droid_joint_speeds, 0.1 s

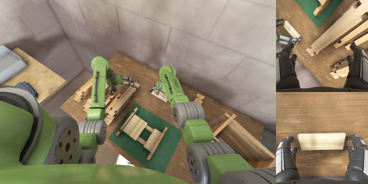R joints -17 24 32 20 27 -91 -25, 574 -47 17, -1 0 -100, 35 94 0, 126, tips 18 -82 142, 18 82 142, -18 82 142, -18 -82 142. L joints 13 -14 49 73 67 -130 -28, 494 208 137, 13 -31 -94, -36 87 -34, 126, tips 18 82 142, 18 -82 142, -18 -82 142, -18 82 142. Torso joints 812. Base. Head 13 60. Camera 99 16 838, 48 11 -87, 22 -97 0

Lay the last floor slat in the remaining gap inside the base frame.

[-0.02, -0.05, 0.04, 0.01, 0.00, 0.00, 0.02, 0.00, 0.000, 0.000, 0.000, 0.000, 0.000, 0.000, 0.000, 0.000, 0.000, 0.000, 0.000, 0.000, 0.00, 0.00, 0.00, 0.00, 0.00, 0.00, 0.00, 0.00, 0.000, 0.000, 0.000, 0.000, 0.000, 0.000, 0.000, 0.000, 0.000, 0.000, 0.000, 0.000, 0.000, 0.000, 0.000, 0.00, 0.00, 0.00]
